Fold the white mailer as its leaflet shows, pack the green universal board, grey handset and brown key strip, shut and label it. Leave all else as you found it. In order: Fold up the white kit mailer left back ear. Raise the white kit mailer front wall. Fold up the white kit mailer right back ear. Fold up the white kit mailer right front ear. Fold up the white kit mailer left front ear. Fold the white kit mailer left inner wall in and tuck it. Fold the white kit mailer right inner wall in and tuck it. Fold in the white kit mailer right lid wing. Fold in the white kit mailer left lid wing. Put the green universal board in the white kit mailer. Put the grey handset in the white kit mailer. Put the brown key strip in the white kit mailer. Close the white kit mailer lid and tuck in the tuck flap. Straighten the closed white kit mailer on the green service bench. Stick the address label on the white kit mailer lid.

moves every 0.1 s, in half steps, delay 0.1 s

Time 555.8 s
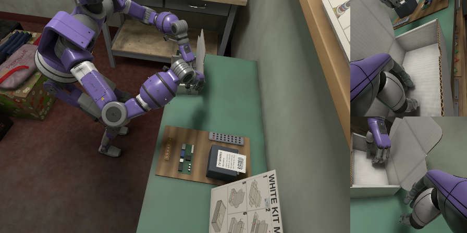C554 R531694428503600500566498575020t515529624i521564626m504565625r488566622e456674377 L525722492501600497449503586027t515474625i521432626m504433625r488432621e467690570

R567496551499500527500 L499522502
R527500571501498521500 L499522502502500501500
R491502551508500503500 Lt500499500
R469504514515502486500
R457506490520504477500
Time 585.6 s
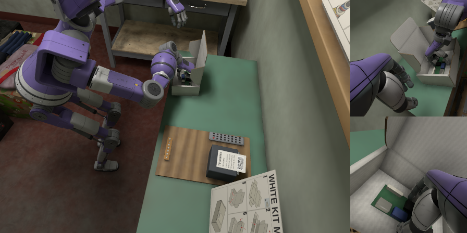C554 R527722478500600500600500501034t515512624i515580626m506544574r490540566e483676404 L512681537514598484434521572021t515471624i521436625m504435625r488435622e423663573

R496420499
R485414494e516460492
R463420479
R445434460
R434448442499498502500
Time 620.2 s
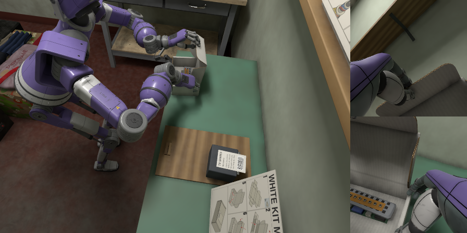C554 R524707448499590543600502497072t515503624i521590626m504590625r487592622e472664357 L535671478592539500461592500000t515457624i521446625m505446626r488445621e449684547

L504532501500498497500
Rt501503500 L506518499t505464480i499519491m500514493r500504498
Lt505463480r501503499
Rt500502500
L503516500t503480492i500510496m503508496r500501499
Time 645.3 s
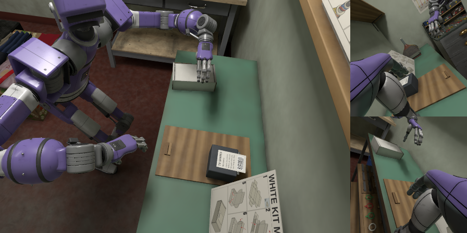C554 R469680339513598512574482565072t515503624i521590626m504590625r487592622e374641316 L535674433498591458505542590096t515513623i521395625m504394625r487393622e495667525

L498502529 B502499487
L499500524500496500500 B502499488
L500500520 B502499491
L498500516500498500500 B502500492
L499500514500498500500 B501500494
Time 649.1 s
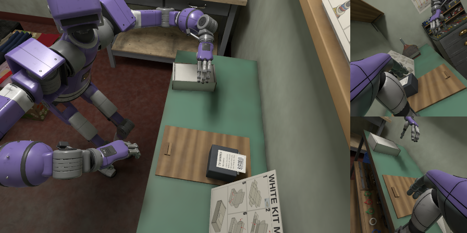C554 R463680333514598511578482560072t515503624i521590626m504590625r487592622e367641317 L536674431497591458506542591096t515513623i521395625m504394625r487393622e496664525

B508496449
B510495438
B511494431
B512494425
B513494422
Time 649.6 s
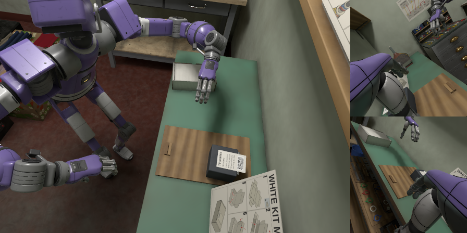C554 R444680319516598508588482544072t515503624i521590626m504590625r487592622e346641322 L534674401489591459523542588096t515513623i521395625m504394625r487393622e513664501

B513494420
B513493420
B512493424
B511494429
B509495438
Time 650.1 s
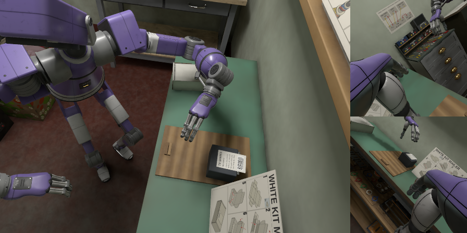C554 R412680306517598503597482518072t515503624i521590626m504590625r487592622e319641335 L521674359478591464547542578096t515513623i521395625m504394625r487393622e529664461

B508496447
B507497458
B505498471
B502499486
hold
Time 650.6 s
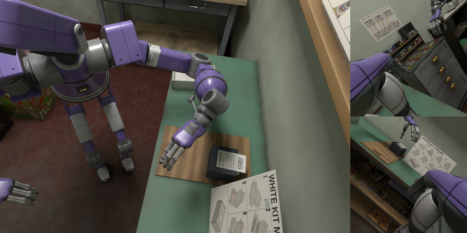C554 R391680302518598500598482501072t515503624i521590626m504590625r487592622e304641348 L507674335472591469560542568096t515513623i521395625m504394625r487393622e533664434

hold
hold
hold
hold
hold
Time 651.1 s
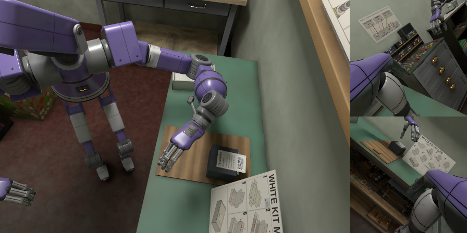C554 R390680302518598500598482500072t515503624i521590626m504590625r487592622e303641348 L507674335472591469560542568096t515513623i521395625m504394625r487393622e533664434

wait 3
L521500509496496502500t500491502i500504501m500504500r500504500
L545500519491492506500t500485502i500510501m500510500r500510500
L570502533486488509500t500484501i500511500m500511500r500511500
L585504540483486509500t500488500m500511500r500511500
L597504544480484510500t499490500i500508499m500512500r500511500
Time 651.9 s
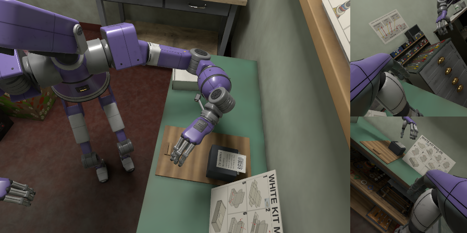C554 R390680302518598500598482500072t515503624i521590626m504590625r487592622e303641348 L517674339470587460554550568077t516497625i521407626m504404625r487404622e533663440

L600504543480484510500t499488500i500511500m500512500r500511500
L603504546479484511500t500487500i500513500m500512500r500511500
L602504545479484511500t500490500i500512500m500512500r500512500
L603504546480482513500t500491500i500512500m500512500r500512500
L599504545480482513500t500491500i500512500m500512500r500512500e487544490
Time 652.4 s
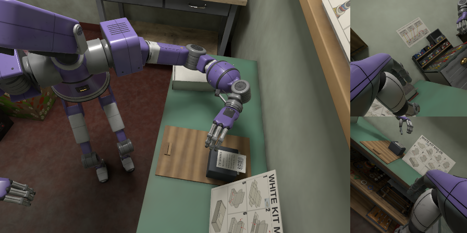C554 R390680302518598500598482500072t515503624i521590626m504590625r487592622e303641348 L543674350470574440538567564043t515481625i521423625m504423626r487422622e529665451

L603506546479482511500t500491500i500511500m500511500r500512500e488550473
L602506545479484511500t501492498i500505499m500503499r500507500
L597506541482484511500t500499500i500502500m500502500r500502500
L588506537484486511500t500496499i500503500m500502500r500501500
L567504528487490508500t501484495i500510497m500507498
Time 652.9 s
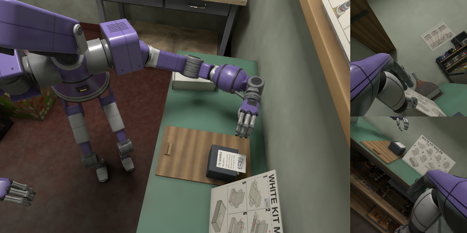C554 R390680302518598500598482500072t515503624i521590626m504590625r487592622e303641348 L569675361473559424521581555022t515471624i521435625m504433625r487434622e527674445

L548502519491492506500t500499500i500501500m500501500
L524502508495496504500t500504501m499500500
L509500502499498502500m500498501
hold
hold
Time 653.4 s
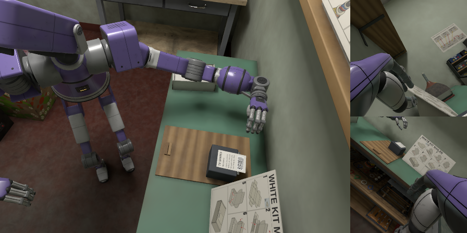C554 R390680302518598500598482500072t515503624i521590626m504590625r487592622e303641348 L578675364475553419515585550019t515470624i521436625m504436625r487435622e529672438

hold
R500504500
R500510500e500508500 L500498500e502502504
R500516500e500516500 Le502508507
R500522500e500522500 Le502514507
R500526500e500524500 Le502518507
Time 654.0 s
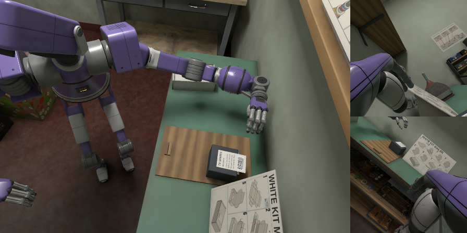C554 R390682302518598500598482500072t515503624i521590626m504590625r487592622e303642348 L578675364475553419516585551019t515470624i521436625m504436625r487435622e530673439

R500532500e500528500 Le504520508
R500536500e500532500 L500498500e504524508
R500540500e500532500 Le505526506
R500542500e500530500 Le505524506
R500542500e500528500 Le505522506
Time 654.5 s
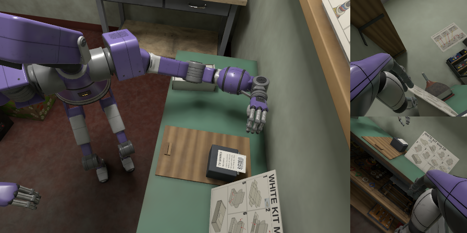C554 R390691302518598500598482500072t515503624i521590626m504590625r487592622e303650348 L578675364475553419516585551019t515470624i521436625m504436625r487435622e531678441

R500544500e501528498 Le506524505
R500544500e501528498 Le506526505
R500544500e501530498 Le506528505
R500540500e500532500 Le508526503
R500536500e500530500 Le506524502
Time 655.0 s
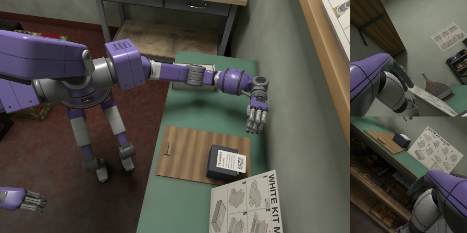C554 R390702302517598500598483500072t515503624i521590626m504590625r487592622e303657348 L578675364475553419516585551019t515470624i521436625m504436625r487435622e532685443

R498532499e500524500 L500500500e506522502
R500528500e501518498 L500502500e506520502
R500522500e501512498 Le504516501
R500516500e499508502
R500510500e500502500 Le501506498
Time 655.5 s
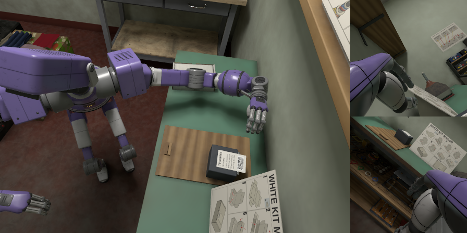C554 R390710302517598500598483500072t515503624i521590626m504590625r487592622e303663348 L578675364475553419515585551019t515470624i521436625m504436625r487435622e534690443

hold
hold
hold
hold
L500506500
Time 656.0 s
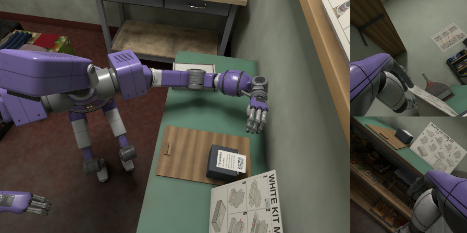C554 R390711302518598500598482500072t515503624i521590626m504590625r487592622e303663348 L578675364475553419516585551019t515470624i521436625m504436625r487435622e534691443

L506522502
L511542506e498528483
L514560508e495540474
L516576509e493540472
L519582512
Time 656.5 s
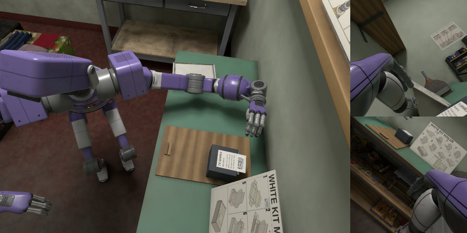C554 R390711302518598500598482500072t515503624i521590626m504590625r487592622e303663348 L580684365475553419515585550019t515470624i521436625m504436625r487435622e533696440

L520582510
L518576506
L512568501501498498500
L503550490
L497530480
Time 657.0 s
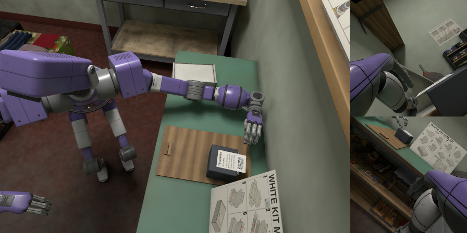C554 R390711302518598500598482500072t515503624i521590626m504590625r487592622e303663348 L584703367476553419515585550019t515470624i521436625m504436625r487435622e533700433

L496514482
L499506492
L500500500500500500500
hold
hold
hold
